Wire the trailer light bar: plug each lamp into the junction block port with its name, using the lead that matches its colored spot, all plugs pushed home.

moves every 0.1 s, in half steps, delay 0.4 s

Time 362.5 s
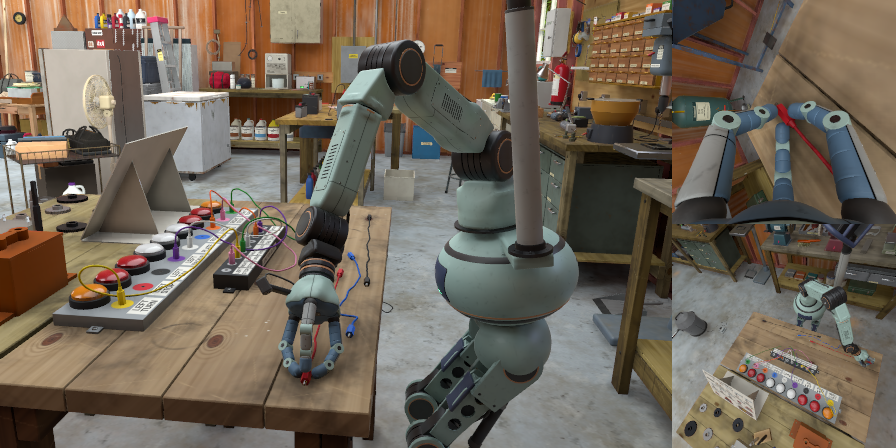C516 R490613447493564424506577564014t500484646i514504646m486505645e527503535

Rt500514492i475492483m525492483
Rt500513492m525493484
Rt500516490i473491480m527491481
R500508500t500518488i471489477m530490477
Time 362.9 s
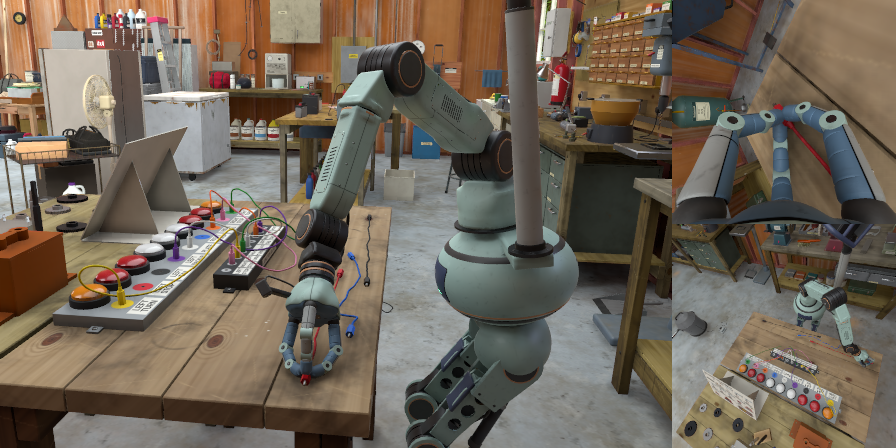C516 R490613447493564424506577564003t500492642i510500643m489500643e527504535

R500510500i470489476
Rm530490476
hold
R499502502m531490476
R497492505502498501500
R492470512499494502500
R487446520496490502500t500516489i469488474m531489475
R480426535498484503500
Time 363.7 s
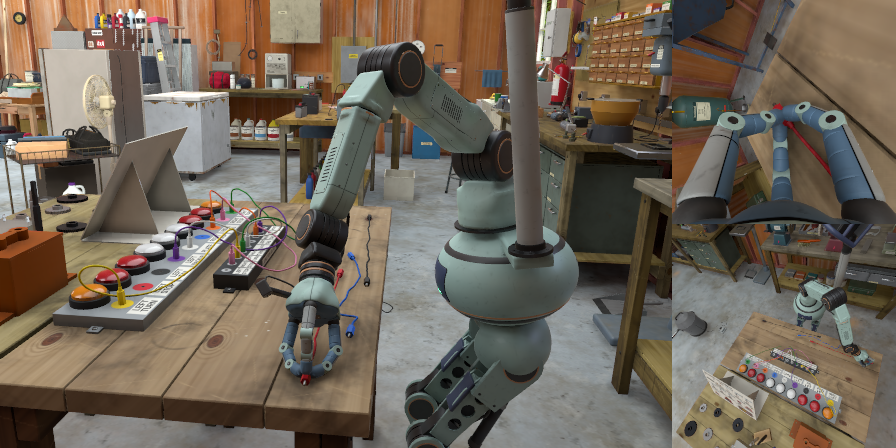C516 R490613447493564423506577564003t500492642i510500643m490500643e527504535

R471416548500478504500
R462420561503478507500
R455430576507478507500
R452446585515478507500
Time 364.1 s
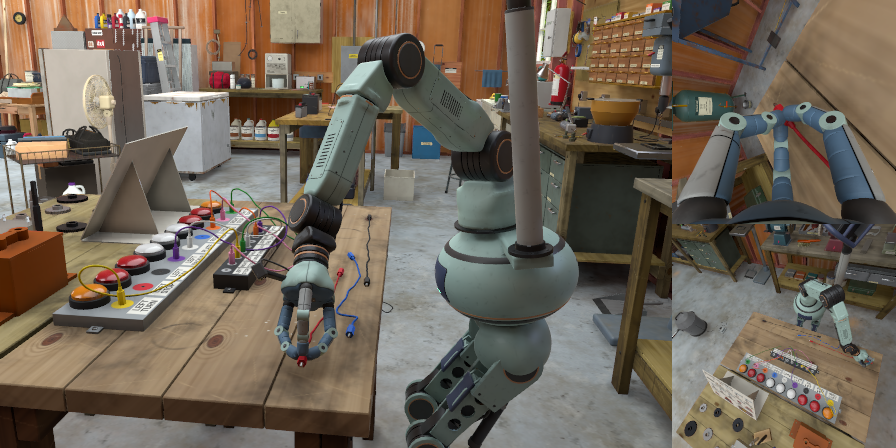C516 R488605450496563422501578563002t500494641i510501643m490501643e527500539

R450462589522480507500t500515490i468488474m532489474
R448468591526482507500
R450468592531484508500
R452468588536486511500
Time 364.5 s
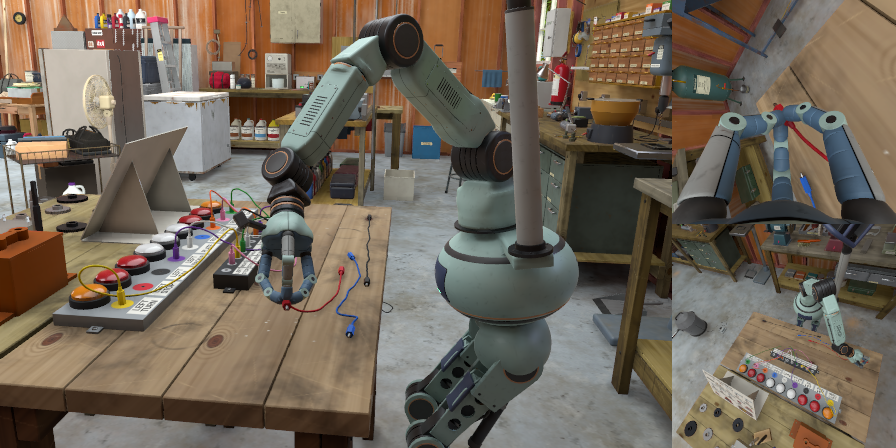C516 R480588465505566425487575565002t500494641i510501643m490501643e528490551

R452468588541488514500
R454468582543490514500
R455468580545492515500
R460470577547496516500
